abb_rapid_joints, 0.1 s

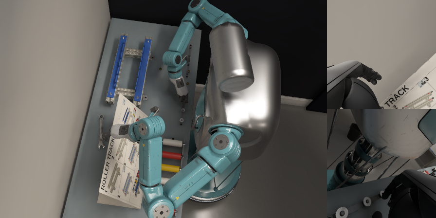R joints 48 55 -83 127 79 -58 -59, 223 -136 825, 0 0 -100, -51 86 0, 17, tips 18 25 106, 17 70 108, 6 44 74. L joints 71 49 -32 134 64 -115 59, 419 236 1142, 0 0 -100, -100 0 0, 96, tips 15 12 123, 21 -106 124, 4 -106 125. Torso joints 328. Base. Camera 262 657 2365, 2 -42 -91, -99 -14 4
T_ROB_R: MoveAbsJ [47.6,55.4,-82.6,127.3,79.3,-57.6,-58.7], vmax, fine, tool0;
T_ROB_R: g_MoveTo 17.1;
T_ROB_R: Set_thumb [17.5,24.6,106.1];
T_ROB_R: Set_index [17.1,69.5,107.5];
T_ROB_R: Set_middle [5.9,43.9,74.4];
T_ROB_L: MoveAbsJ [70.7,49.3,-32.1,134.4,64.3,-115.4,59.5], vmax, fine, tool0;
T_ROB_L: g_MoveTo 96.0;
T_ROB_L: Set_thumb [15.2,12.0,123.1];
T_ROB_L: Set_index [21.2,-105.7,124.2];
T_ROB_L: Set_middle [4.1,-106.2,125.3];
Set_torso [328.1];
Set_base [0.0,0.0,0.0];

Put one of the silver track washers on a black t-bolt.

T_ROB_R: MoveAbsJ [45.2,54.9,-83.9,127.2,75.7,-55.9,-57.8], vmax, fine, tool0;
T_ROB_R: Set_thumb [17.6,24.5,106.1];
T_ROB_R: Set_index [17.1,69.6,107.5];
T_ROB_R: Set_middle [5.9,43.9,74.5];
Set_base [-0.2,-0.2,0.0];
